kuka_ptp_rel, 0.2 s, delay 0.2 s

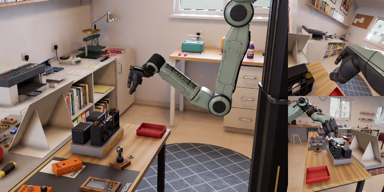R joints 13 1 124 -37 -81 56, 553 -226 264, 36 -19 -91, 25 -92 29, 22, tips 20 27 148, 20 83 150, 8 52 89, -14 49 79. Torso joints 759. Base. Camera 383 1571 839, 5 -94 -32, -100 -6 0

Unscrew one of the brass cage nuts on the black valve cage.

PTP_REL {A1 -0.94, A2 1.18, A3 -0.89, A4 3.32, A5 0.95, A6 -5.56}
GRIP(23.4)
SET_index({index_x 0.1, index_y 1.5, index_z 0.2})
